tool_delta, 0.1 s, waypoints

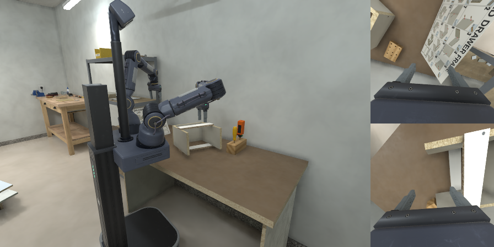R 115 329 1252, 3 100 -8, -30 8 95, 90. L -266 240 1683, 4 99 13, -90 -2 44, 84. Base. Camera 597, 0 27 96, 100 1 0

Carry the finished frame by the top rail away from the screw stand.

R500595509499500501500 L500500500 B500500499
